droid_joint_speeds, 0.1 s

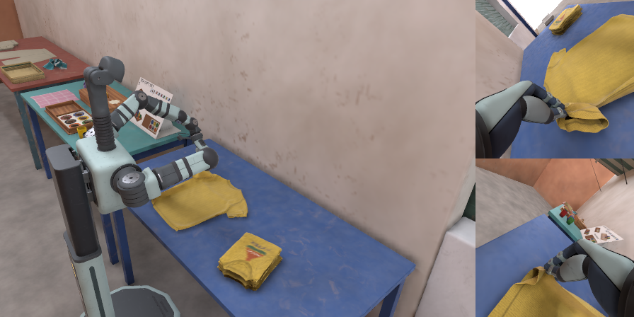R joints 98 2 51 114 0 10 -82, 271 154 56, -12 22 -97, -4 97 23, 0, tips 11 37 104, 18 39 104, 3 43 105, -10 38 102. L joints 115 32 30 77 7 -45 -88, 555 201 111, -13 0 -99, -32 95 4, 0, tips 13 -32 105, 18 -42 106, 4 -41 105, -10 -38 102. Torso joints 733. Base. Camera -253 -1327 1151, 48 71 -51, 83 -55 2

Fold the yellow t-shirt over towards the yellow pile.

[0.00, 0.23, -0.05, 0.18, -0.16, 0.00, -0.18, 1.00, 0.000, 0.000, 0.000, 0.000, 0.000, 0.000, 0.000, 0.000, 0.000, 0.000, 0.000, 0.000, 0.04, -0.19, 0.05, -0.03, 0.03, -0.09, 0.06, 1.00, 0.000, 0.000, 0.000, 0.000, 0.000, 0.000, 0.000, 0.000, 0.000, 0.000, 0.000, 0.000, -0.001, 0.000, 0.000, 0.00]
